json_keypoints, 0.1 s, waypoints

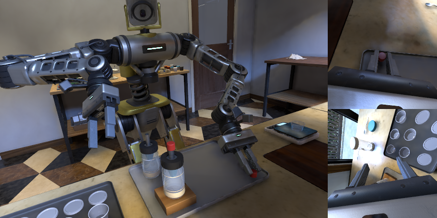R 433 -368 215, 63 -31 -71, -77 -36 -53, 72. L 589 17 33, 76 -21 -61, -27 -96 0, 20. Base. Camera 890 -473 429, -80 51 -33, 56 83 -8
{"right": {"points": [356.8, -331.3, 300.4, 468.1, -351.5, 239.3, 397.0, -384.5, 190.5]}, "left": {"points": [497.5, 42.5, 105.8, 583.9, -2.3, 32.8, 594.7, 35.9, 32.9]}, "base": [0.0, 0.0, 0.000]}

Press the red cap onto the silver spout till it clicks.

{"right": {"points": [356.4, -331.2, 300.6, 467.7, -351.5, 239.5, 396.6, -384.5, 190.7]}, "left": {"points": [479.9, 26.4, 134.9, 569.5, -7.6, 61.9, 574.6, 11.8, 61.9]}, "base": [0.0, 0.1, 0.000]}
